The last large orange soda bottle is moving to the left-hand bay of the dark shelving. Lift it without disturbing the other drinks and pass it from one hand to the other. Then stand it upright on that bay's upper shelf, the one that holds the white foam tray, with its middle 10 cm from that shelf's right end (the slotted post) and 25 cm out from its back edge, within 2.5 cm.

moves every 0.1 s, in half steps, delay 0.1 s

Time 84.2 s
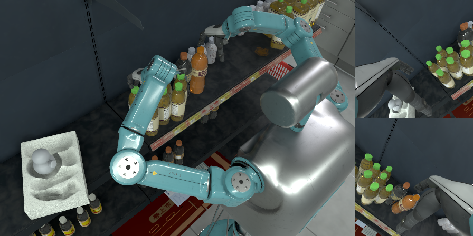C551 R547712506500600500434500575096t515488623i521606624m504606625e625693513 L486710447500600500567500425096t515512623i521394624m504394625e480695366

hold
R503502505497502503500
R507504512495504511500
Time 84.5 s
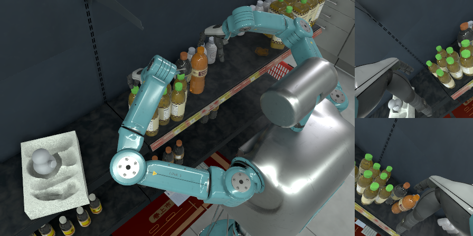C551 R547712506499600499434500575096t515488623i521606624m504606625e626694513 L486710447500600500567500425096t515512623i521394624m504394625e480695366

R515508522491508519500
R519512531488510526500
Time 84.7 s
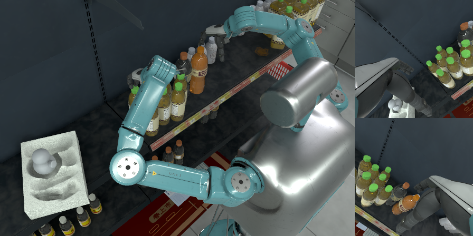C551 R548713508493600497436498577096t515488623i521606624m504606625e630696514 L486710447500600500567500425096t515512623i521394624m504394625e480695366

R522514536484512531500
R522516536482514531500
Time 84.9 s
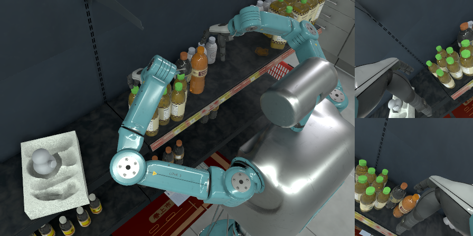C551 R550714512481598492440495580096t515488623i521606624m504606625e637700516 L486710447500600500567500425096t515512623i521394624m504394625e480695366

R522518536482514531500
R522520536484512531500
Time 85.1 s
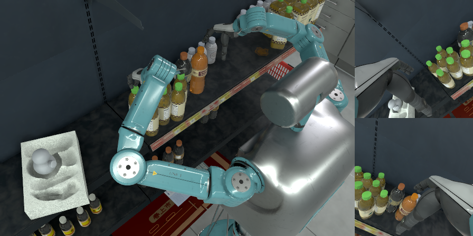C551 R551716516470595487444494583096t515488623i521606624m504606625e644705517 L486710447500600500567500425096t515512623i521394624m504394625e480695366

R522524536484512531500
R522526536484514531500
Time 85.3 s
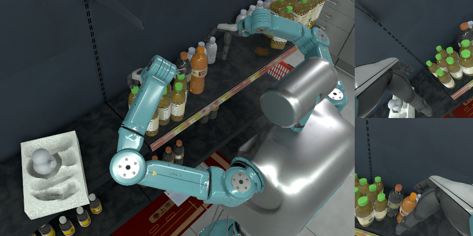C551 R553718519459590483449493586096t515488623i521606624m504606625e651709517 L486710447500600500567500425096t515512623i521394624m504394625e480695366

R522530536484514531500
R522534536484514531500
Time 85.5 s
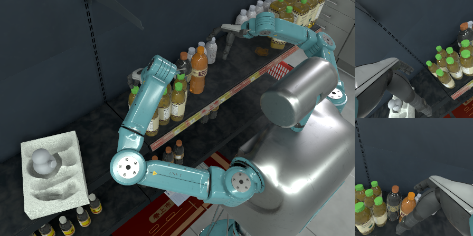C551 R555721523448583481454492589096t515488623i521606624m504606625e659713516 L486710447500600500567500425096t515512623i521394624m504394625e480695366

R521538534484512533500
R521542534484512533500
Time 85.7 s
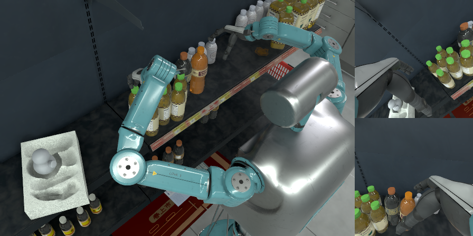C551 R557724526438575479459492591096t515488623i521606624m504606625e666717514 L486710447500600500567500425096t515512623i521394624m504394625e480695366

R522548536484514531500
R522554536484514531500
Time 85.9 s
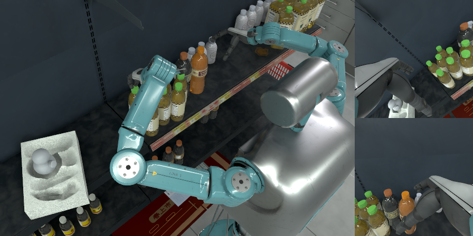C551 R559729530428566478465493593096t515488623i521606624m504606625e672720511 L486710447500600500567500425096t515512623i521394624m504394625e480695366

R521556534484514531500
R521556534484514531500
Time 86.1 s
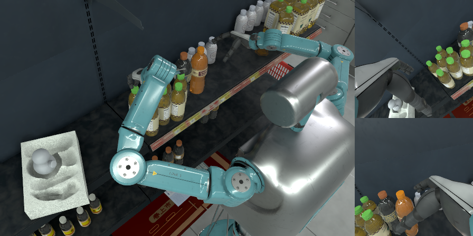C551 R561734534420556478470495595096t515488623i521606624m504606625e678722508 L486710447500600500567500425096t515512623i521394624m504394625e480695366

R517552531485512529500
R516548527488510526500
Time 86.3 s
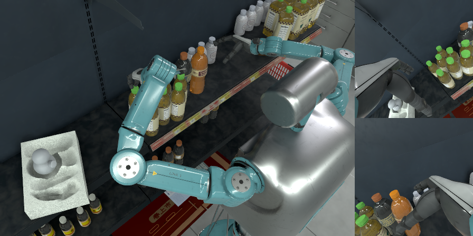C551 R563740537414546479475497597096t515488623i521606624m504606625e681724506 L486710447500600500567500425096t515512623i521394624m504394625e480695366

R512538519491508520500
R509528514492506515500
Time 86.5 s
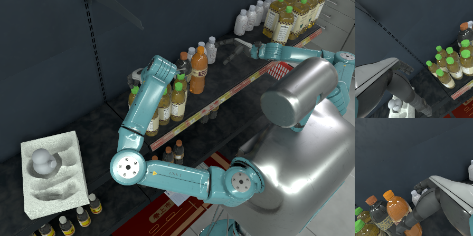C551 R564744539410538480478499598096t515488623i521606624m504606625e682727505 L486710447500600500567500425096t515512623i521394624m504394625e480695366

R506516510496504509500
hold
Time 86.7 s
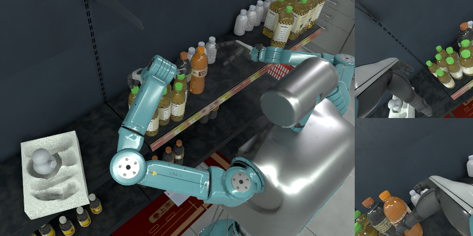C551 R565745541408534481479500598096t515488623i521606624m504606625e683728504 L486710447500600500567500425096t515512623i521394624m504394625e480695366

hold
hold
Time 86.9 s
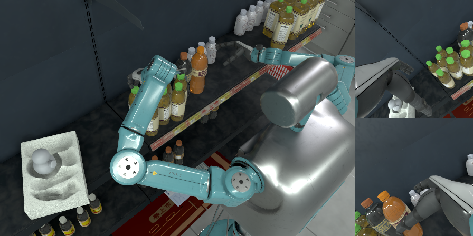C551 R565745541408534481480500598096t515488623i521606624m504606625e683728504 L486710447500600500567500425096t515512623i521394624m504394625e480695366

hold
R486504497
R470510495t500505501i500497501m500498500
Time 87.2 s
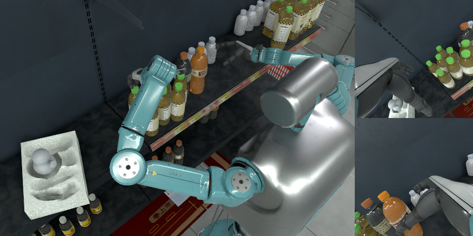C551 R564746541408534481480500598096t515488623i521606624m504606625e682729504 L486710447500600500567500425096t515512623i521394624m504394625e480695366

R453518491t500502501i500498501
R441522488t500507502i500495502m500496500
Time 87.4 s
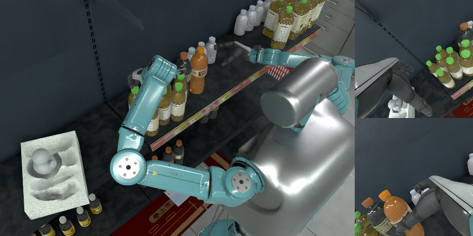C551 R561747540408534481480500598096t515491624i521604625m504605625e678733505 L486710447500600500567500425096t515512623i521394624m504394625e480695366

R437524487t500498500i500501500m500499500
R437524487i500501500e440556502
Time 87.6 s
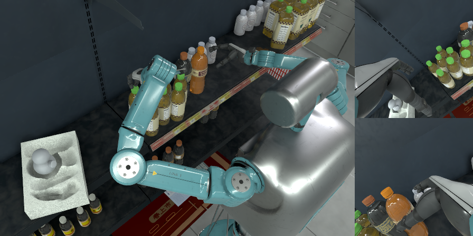C551 R554749539408534481480500598095t515493625i521602626m504603625e672738507 L486710447500600500567500425096t515512623i521394624m504394625e480695366

R447520487m500501500e448554496
R461516491e458540494
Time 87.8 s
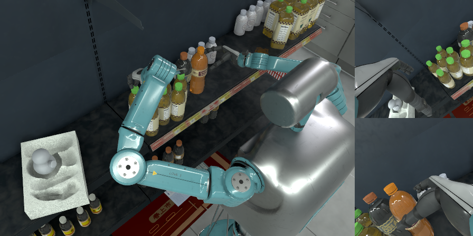C551 R548752537408534481479500598096t515490624i521603625m504604625e666744506 L486711447500600500567500425096t515512623i521394624m504394625e480695366

R474510496
R484506496
